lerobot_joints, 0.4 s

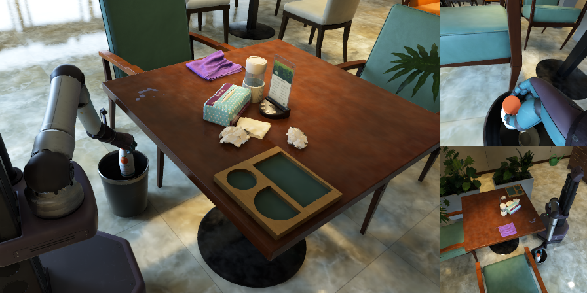R joints -70 74 -4 77 85 -27 5, 378 555 347, 7 51 -86, 96 -27 -9, 35, tips 14 21 124, 21 71 126, 4 71 125, -12 64 122, -28 66 109. Torso joints 326. Base. Camera 86 -814 1402, 40 68 -61, 88 -46 7
{"j1.pos": -70.3, "j2.pos": 74.4, "j3.pos": -3.7, "j4.pos": 77.2, "j5.pos": 85.4, "j6.pos": -27.1, "j7.pos": 5.1, "grip.pos": 36, "thumb_x.pos": 13.8, "thumb_y.pos": 20.7, "thumb_z.pos": 124.1, "index_x.pos": 20.8, "index_y.pos": 70.9, "index_z.pos": 125.6, "middle_x.pos": 3.7, "middle_y.pos": 70.5, "middle_z.pos": 125.3, "ring_x.pos": -12.2, "ring_y.pos": 63.5, "ring_z.pos": 121.7, "little_x.pos": -27.5, "little_y.pos": 65.6, "little_z.pos": 109.2, "t1.pos": 326.2, "forward.pos": 0.0, "left.pos": 0.0, "turn_left.pos": 0.0}

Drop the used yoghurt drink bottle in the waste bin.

{"j1.pos": -70.2, "j2.pos": 73.5, "j3.pos": -3.6, "j4.pos": 77.8, "j5.pos": 85.7, "j6.pos": -27.2, "j7.pos": 4.6, "grip.pos": 21, "thumb_x.pos": 15.0, "thumb_y.pos": 37.7, "thumb_z.pos": 120.2, "index_x.pos": 20.4, "index_y.pos": 59.7, "index_z.pos": 122.6, "middle_x.pos": 3.9, "middle_y.pos": 63.8, "middle_z.pos": 123.4, "ring_x.pos": -12.2, "ring_y.pos": 63.4, "ring_z.pos": 121.7, "little_x.pos": -27.4, "little_y.pos": 65.4, "little_z.pos": 109.2, "t1.pos": 302.6, "forward.pos": 0.1, "left.pos": -0.1, "turn_left.pos": 0.0}
